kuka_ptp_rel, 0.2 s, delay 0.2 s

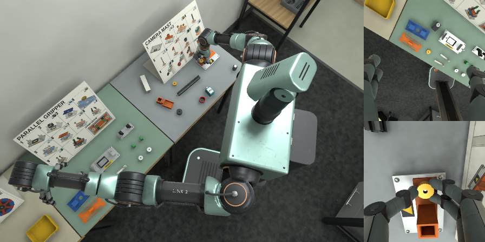R joints -13 46 63 55 -59 8, 284 -595 32, 0 0 -100, 86 -51 0, 13, tips 0 -16 144, 12 15 146, -12 13 145. L joints 71 8 33 2 -105 83, 695 317 408, 0 0 -100, 0 -100 0, 126, tips 0 75 145, 12 -74 147, -12 -74 147. Torso joints 937. Base. Camera 241 320 1434, 5 -33 -94, -97 -23 3

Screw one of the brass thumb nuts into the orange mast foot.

R: PTP_REL {A1 -0.29, A2 0.09, A3 0.40, A4 0.02, A5 0.01, A6 0.29}
R: GRIP(20.0)
R: SET_thumb({thumb_x 0.0, thumb_y -1.5, thumb_z 0.2})
R: SET_index({index_x 0.0, index_y 1.3, index_z 0.1})
R: SET_middle({middle_x 0.0, middle_y 3.1, middle_z 0.3})
L: PTP_REL {A1 -0.03, A2 0.03, A3 0.06, A4 0.03, A5 -0.03, A6 -0.02}
